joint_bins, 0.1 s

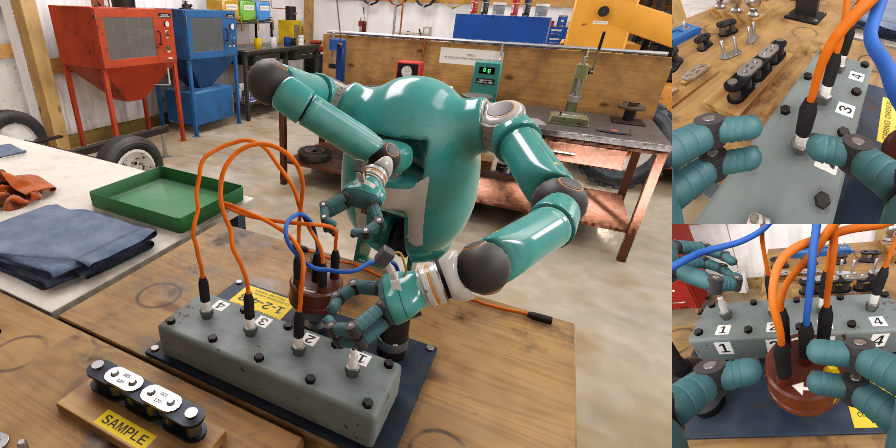R joints 114 28 -100 121 -146 96 37, 485 30 194, 92 2 -39, 1 -100 -2, 28, tips 0 -23 130, 12 22 130, -12 22 130. L joints 75 46 -55 55 -49 48 -156, 690 106 164, 38 -82 -43, -91 -42 -1, 28, tips 0 23 129, 12 -22 131, -12 -22 131. Torso joints 479. Base. Camera 1149 331 576, -81 -38 -44, -45 89 4

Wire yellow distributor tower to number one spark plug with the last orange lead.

129 130 129 132 131 128 126 56 128 128 128 128 128 128 128 128 128 127 134 131 125 130 138 124 56 128 128 128 128 128 128 128 128 128 128 128 128 128
